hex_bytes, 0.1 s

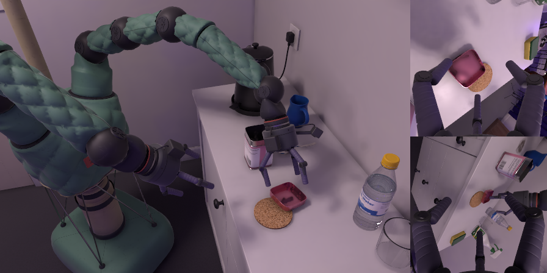R -53 548 529, 64 71 30, 5 -43 90, 102. L 185 620 574, 20 82 -54, 43 -57 -70, 102. Camera 687, -4 62 78, 100 6 0

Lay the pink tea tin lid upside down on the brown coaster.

80080080080080080000180D80E868800800800000
